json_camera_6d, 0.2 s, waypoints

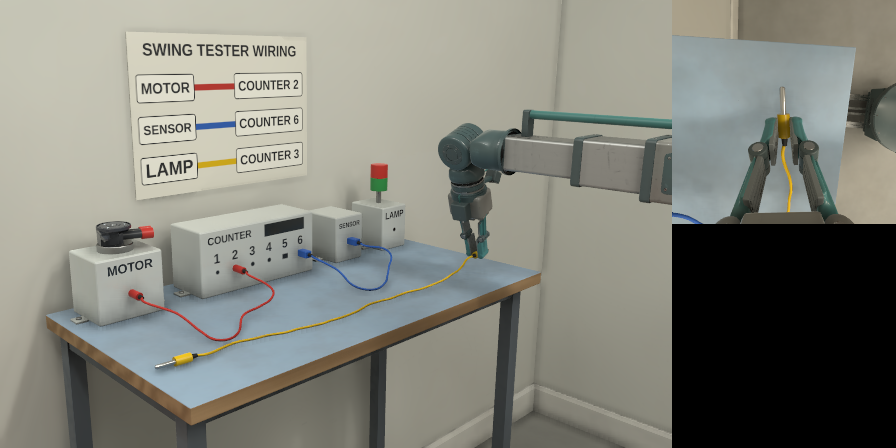R 285 50 1417, 21 86 47, 77 15 -62, 13. Base. Camera 426, 0 -97 -23
{"arm": {"position": [0.285, 0.050, 1.417], "rotation": [0.607, -0.493, 0.623, 0.766, 0.153, -0.624], "gripper": 0.013}, "base": [0.000, 0.000, 0.000]}

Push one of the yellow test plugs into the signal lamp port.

{"arm": {"position": [0.278, 0.026, 1.424], "rotation": [0.451, -0.518, 0.727, 0.879, 0.116, -0.463], "gripper": 0.000}, "base": [0.000, 0.000, 0.000]}
